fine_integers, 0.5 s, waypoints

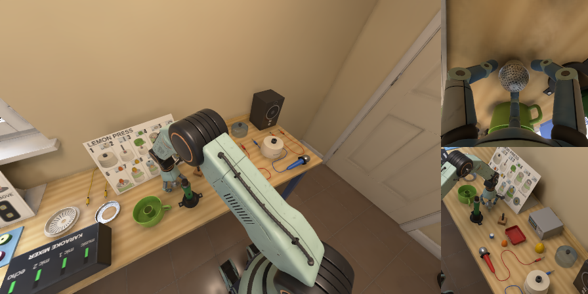R 516 197 28, 0 0 -100, -100 -6 0, 63, tips 0 -40 146, 34 20 146, -33 20 146. Base. Camera 45 172 734, 61 -33 -72, -47 -88 0
51574,19671,2777,22876,-21510,25,6319,0,-4012,14600,3444,1998,14630,-3332,1999,14590,0,0,0

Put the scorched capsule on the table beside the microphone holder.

51607,19679,9570,22876,-21510,25,6448,0,-4034,14682,3446,1984,14731,-3415,2049,14671,-15,-3,1
